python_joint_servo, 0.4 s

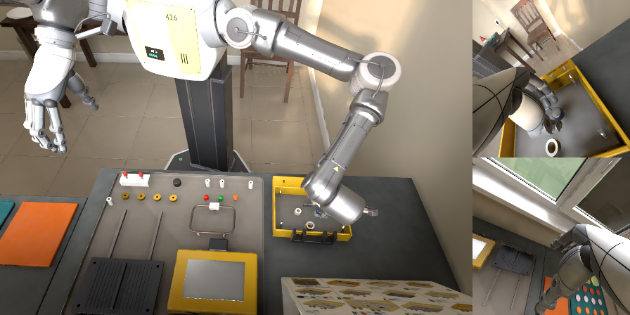R joints 106 40 -66 98 -104 94 -100, 561 38 442, 0 0 -100, 100 0 0, 104, tips 9 -10 133, 25 112 135, 7 113 135, -11 113 131. L joints 16 84 -36 101 102 -99 -144, 356 582 54, 1 0 -100, 95 32 1, 31, tips 15 -28 134, 26 -74 136, 7 -75 136, -11 -44 71. Torso joints 722. Base. Camera 856 467 836, -61 -20 -77, -30 95 0
right.servo_j([1.853, 0.692, -1.155, 1.708, -1.816, 1.640, -1.750])
right.gripper.move(0.104)
right.move_thumb(0.009, -0.010, 0.133)
right.move_index(0.025, 0.112, 0.135)
right.move_middle(0.007, 0.113, 0.135)
right.move_ring(-0.011, 0.113, 0.131)
left.servo_j([0.271, 1.459, -0.635, 1.756, 1.779, -1.736, -2.507])
left.gripper.move(0.031)
left.move_thumb(0.015, -0.028, 0.134)
left.move_index(0.026, -0.074, 0.136)
left.move_middle(0.007, -0.075, 0.136)
left.move_ring(-0.011, -0.044, 0.071)
torso.move(0.722)
base.move(0.000, 0.000, 0.000)

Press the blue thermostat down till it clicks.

left.servo_j([0.278, 1.467, -0.631, 1.760, 1.791, -1.751, -2.502])
left.gripper.move(0.030)
left.move_middle(0.007, -0.074, 0.136)
left.move_ring(-0.011, -0.043, 0.071)
